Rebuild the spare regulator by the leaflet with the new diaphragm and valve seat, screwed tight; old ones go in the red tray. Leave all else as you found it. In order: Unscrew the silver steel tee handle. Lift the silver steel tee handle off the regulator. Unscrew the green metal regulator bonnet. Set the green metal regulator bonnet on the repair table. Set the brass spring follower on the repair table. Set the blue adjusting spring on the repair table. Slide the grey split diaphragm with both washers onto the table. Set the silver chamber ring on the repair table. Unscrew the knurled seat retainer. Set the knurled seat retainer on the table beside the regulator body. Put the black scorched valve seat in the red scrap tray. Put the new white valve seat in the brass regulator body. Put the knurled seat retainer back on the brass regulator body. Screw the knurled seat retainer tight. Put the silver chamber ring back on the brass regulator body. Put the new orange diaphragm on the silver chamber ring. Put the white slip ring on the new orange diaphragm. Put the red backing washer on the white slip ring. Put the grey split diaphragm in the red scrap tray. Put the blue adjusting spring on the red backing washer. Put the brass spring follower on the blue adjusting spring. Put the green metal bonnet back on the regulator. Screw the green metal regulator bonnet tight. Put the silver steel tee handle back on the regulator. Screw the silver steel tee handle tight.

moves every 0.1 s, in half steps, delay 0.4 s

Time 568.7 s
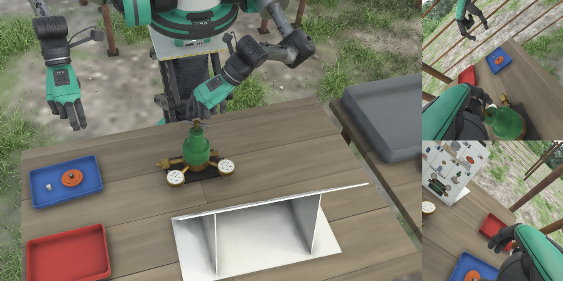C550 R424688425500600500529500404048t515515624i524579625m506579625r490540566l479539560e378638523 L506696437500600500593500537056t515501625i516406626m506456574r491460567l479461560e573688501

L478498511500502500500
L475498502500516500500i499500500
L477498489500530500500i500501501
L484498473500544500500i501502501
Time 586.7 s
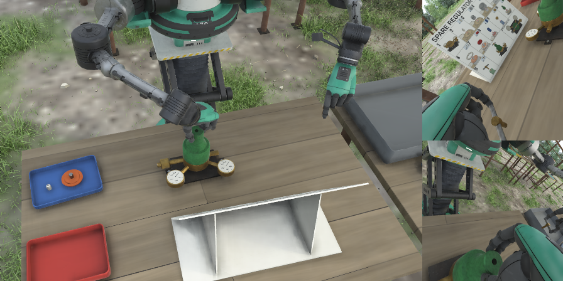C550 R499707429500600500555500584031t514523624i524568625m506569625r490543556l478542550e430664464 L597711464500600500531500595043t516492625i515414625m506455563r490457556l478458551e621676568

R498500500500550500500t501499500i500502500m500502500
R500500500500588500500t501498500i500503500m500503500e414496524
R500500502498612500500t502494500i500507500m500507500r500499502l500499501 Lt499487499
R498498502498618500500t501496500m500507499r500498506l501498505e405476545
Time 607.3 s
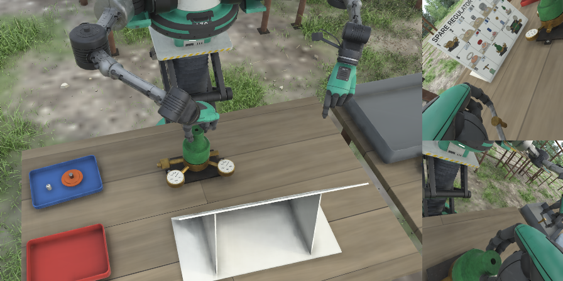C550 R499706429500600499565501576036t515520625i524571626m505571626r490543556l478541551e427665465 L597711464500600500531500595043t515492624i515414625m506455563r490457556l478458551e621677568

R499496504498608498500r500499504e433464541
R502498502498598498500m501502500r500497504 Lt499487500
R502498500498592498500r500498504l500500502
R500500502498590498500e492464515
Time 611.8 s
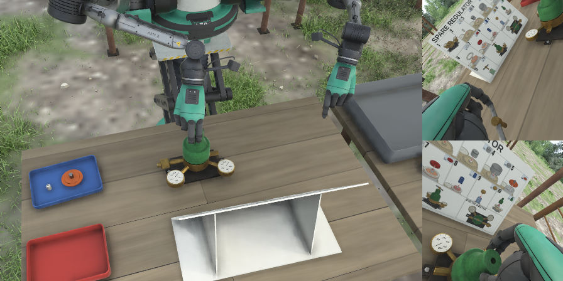C550 R499706429499600500515500401032t515522624i523570626m506568625r490541557l478542551e415639476 L597711464500600500531500595043t515492625i515415625m506455563r490457556l478458551e621677568

R503498505502414498500e485548492
R503498505502414500500e497568477
R498500500502410500500e514576472
R496502497502400500500
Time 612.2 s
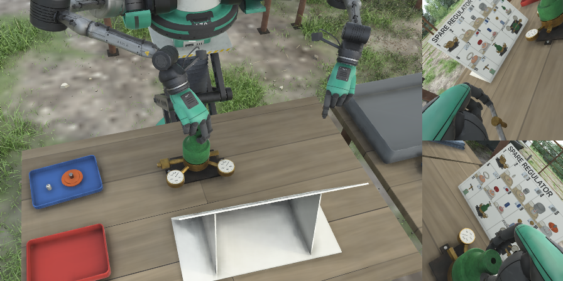C550 R499706428499600499578500437032t515523624i523570626m506569625r490542556l478542551e403648478 L597710464500600500531500595043t515492625i515415625m506455563r490457556l478458551e621677568

R500500498502408498500
R502500500502448498500
hold
R497498504500498500500t501518496i499488497m500492497r500501500
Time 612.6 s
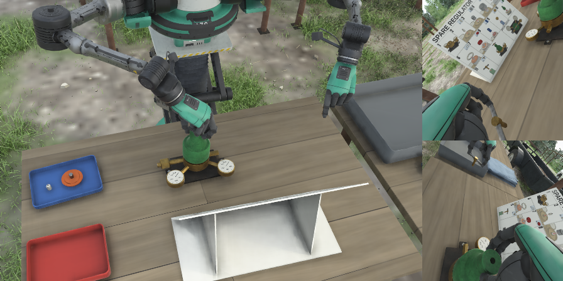C550 R499706429499600499600501500032t515522624i523570626m506568625r490542556l478542551e407661473 L597710464500600500531500595043t515492625i515415625m506455563r490457556l478458551e621677568

Rt500514497i499490497m500494498
hold
Ri499491498
R500494500500500502500
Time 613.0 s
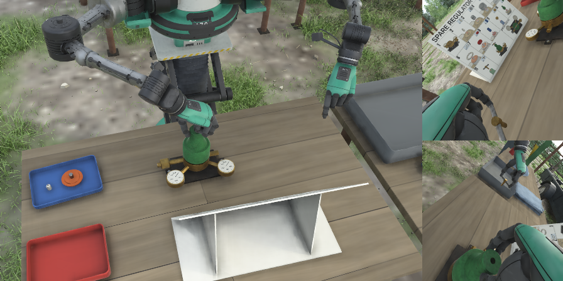C550 R499705429500600500597500523032t515522624i524570626m506568625r490542556l478542551e411663471 L597711464500600500531500595043t515492625i515415625m506455563r490457556l478458551e621677568

R500490502
R500488502t501515497i499490498
R498490502t502518496i499489497m500493497
Rt502520495i499488497m500492497
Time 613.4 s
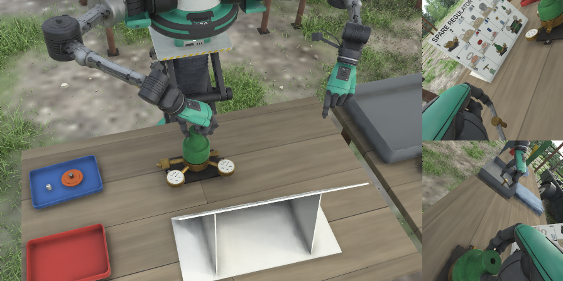C550 R499705429500600500597500523032t515522624i524569626m506568625r490543556l478542551e411663471 L597711464500600500531500595043t515492625i515415625m506455563r490457556l478458551e621677568

R500494500t502521495i498488497m500491497
hold
hold
R500478502
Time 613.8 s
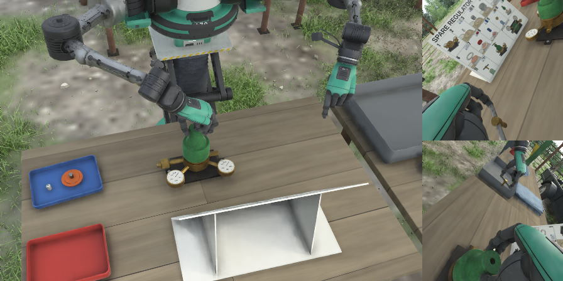C550 R499704429500600500597500523032t515522624i524569626m506568625r490543556l478542551e411663471 L597711464500600500531500595043t515492625i515415625m506455563r490457556l478458551e621677568

R500454502
R498424502
R491406505e503468505
R461410519500504500500e475466519
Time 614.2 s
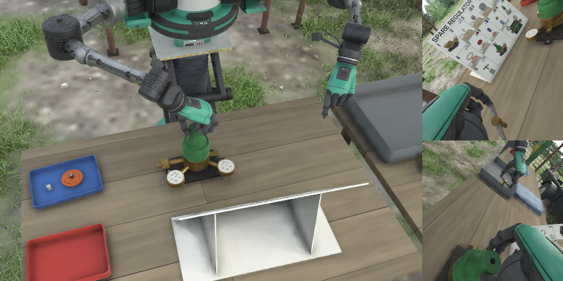C550 R499702429499600500597501523032t515522624i524569626m506568625r490543556l478542551e411662471 L597711464500600500531500595043t515492625i515415625m506455563r490457556l478458551e621677568

R429430532500506500500
R403458544500508500500
R392486549500510500500
R388500548502510500500
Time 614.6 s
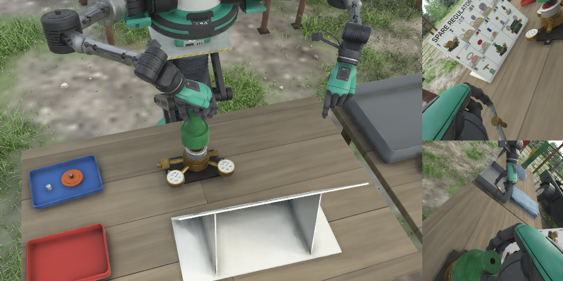C550 R496685430500600500598500522032t515522624i524569626m506568625r490543556l478542551e409656472 L598711464500600500531500595043t515492625i515415625m506455563r490457556l478458551e621677568

R392512549502510502500
R409542541502508502500
R429576532
R459602520502502500500
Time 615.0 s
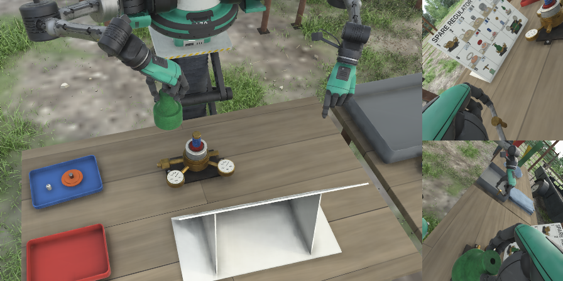C550 R474680440500600499599500515032t515522624i524569626m506568625r490543556l478542551e391659485 L597710464500600500531500595043t515492625i515415625m506455563r490457556l478458551e621677568

R485612508
R498612502
R500604500
R498578502
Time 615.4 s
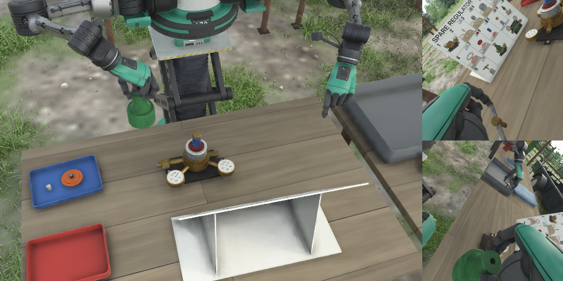C550 R458695447500600499599500511032t515522624i524569626m506568625r490543556l478542551e379666499 L597710464500600500531500595043t515492625i515415625m506455563r490457556l478458551e621677568

R498550502t503521495
R500524502
hold
hold
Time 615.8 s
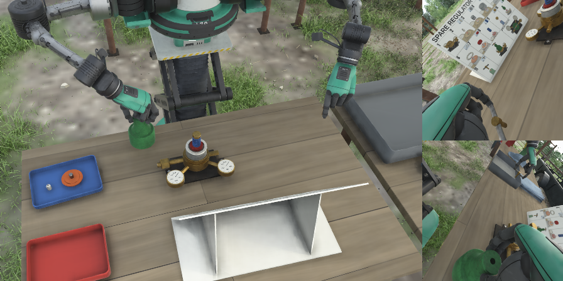C550 R458717447499600500599501511032t515522624i524569626m506568625r490543556l478542551e378670502 L597711464500600500531500595043t515492625i515415625m506455563r490457556l478458551e621677568

hold
hold
hold
R500502500
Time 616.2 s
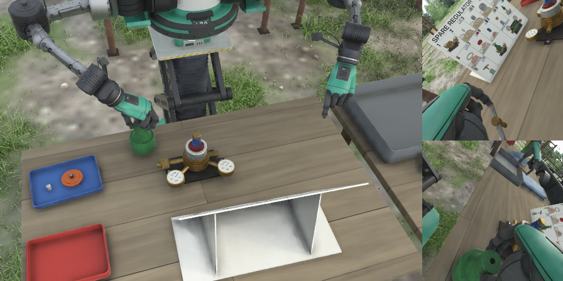C550 R458720447500600500599501511032t515522624i524569626m506568625r490543556l478542551e377670502 L597711464500600500531500595043t515492625i515415625m506455563r490457556l478458551e621677568

R500506500
R500508502
R500508502
R500508500 Lt499487499
R500508500
R500508502
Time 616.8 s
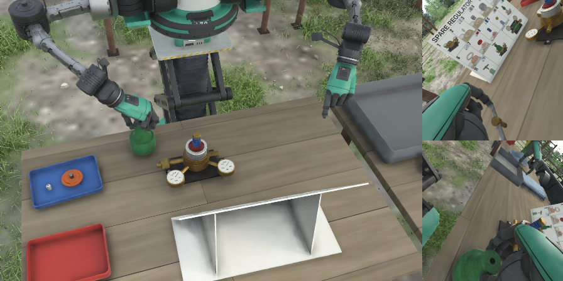C550 R458722447500600500599501511032t515522624i524569626m506568625r490543556l478542551e378671502 L597711464500600500531500595043t515492625i515415625m506455563r490457556l478458551e621677568

R500496502
hold
Lt502487500
hold
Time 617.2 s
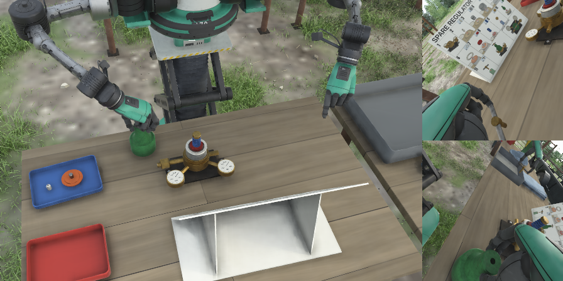C550 R458723447500600499599500511032t515522624i524569626m506568625r490543556l478542551e378671502 L597710464500600500531500595043t514492624i515414625m506455563r490457556l478458551e621676568

hold
hold
R500500500t501512498i499493499m500496499
Rt500501500i500499500m500499500
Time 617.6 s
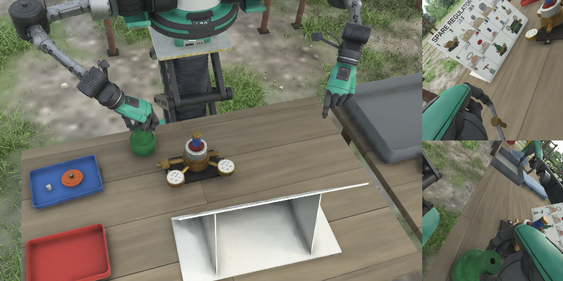C550 R458723447499600500599501511032t515522624i524569626m506568625r490543556l478542551e378671502 L597711464500600500531500595043t515492625i515415625m506455563r490457556l478458551e621677568

Rt500499500i500501500m500501500
R500500502t500499500i500502500m500502500
Rt500499500i500502500m500502500
Rt500498500i500503500m500503500
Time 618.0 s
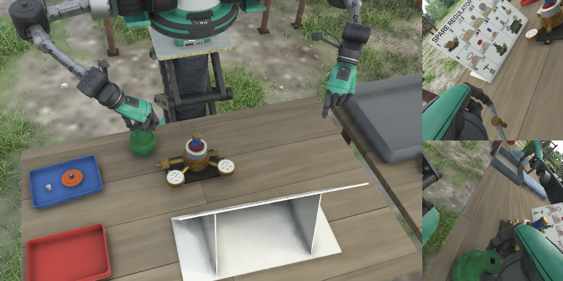C550 R458723447500600500599500511033t515521624i524569626m506568625r490543556l478542551e378671502 L597710464500600500531500595043t515492625i515415625m506455563r490457556l478458551e621677568

Rt500493500i500508500m500508500r500498502l500499502
Rt500489500i500512500m500513500r500499504l500499503
Rt500493500i500509499r500499503
Rr500499506l501498504
Rr500499505
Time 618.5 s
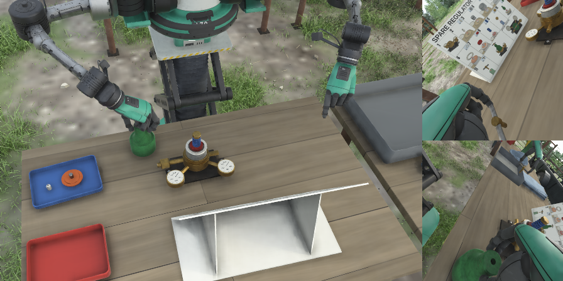C550 R458723447499600500599501511039t515518625i524573626m506572625r490543556l478542551e378671502 L597710464500600500531500595043t515492625i515415625m506455563r490457556l478458551e621677568

Rr500499504l501499503
Rr500500502
Rr500500502l500500502
hold
